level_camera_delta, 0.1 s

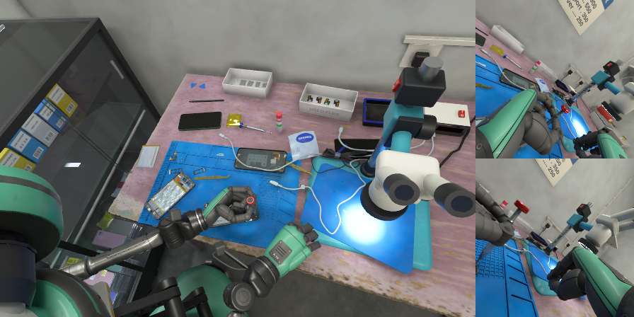R 61 644 171, 49 79 37, 56 -61 56, 0, tips 13 40 123, 22 48 125, 4 50 125, -12 51 122, -28 53 109. L -45 613 231, 97 13 -23, -23 -1 -97, 0, tips 19 -38 106, 19 -54 107, 7 -45 63, -10 -43 56, -22 -41 51. Camera 694, -13 84 52, 99 15 0

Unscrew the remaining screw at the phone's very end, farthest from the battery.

R500500500500500500501t502503500i500502500m500500500r500500500l500501500 L500502500500500500500t502485492i503515489m500500500r500500500l501500501
